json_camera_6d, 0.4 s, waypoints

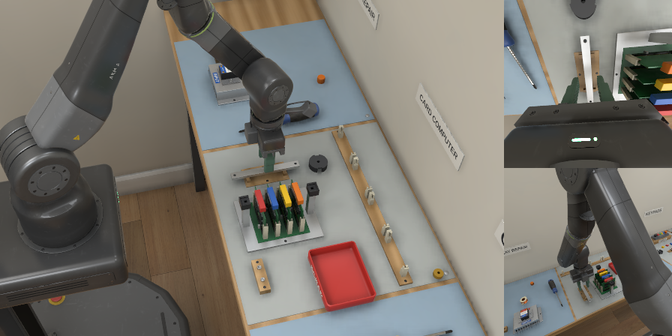R 31 -18 1398, 0 63 77, 24 75 -61, 34. Base. Camera 1121, 0 -63 -77
{"arm": {"position": [0.031, -0.018, 1.398], "rotation": [0.970, -0.187, 0.157, 0.244, 0.751, -0.614], "gripper": 0.034}, "base": [0.000, 0.000, 0.000]}

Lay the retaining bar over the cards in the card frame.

{"arm": {"position": [0.029, -0.001, 1.418], "rotation": [0.970, -0.188, 0.157, 0.244, 0.751, -0.614], "gripper": 0.034}, "base": [0.000, 0.000, 0.000]}
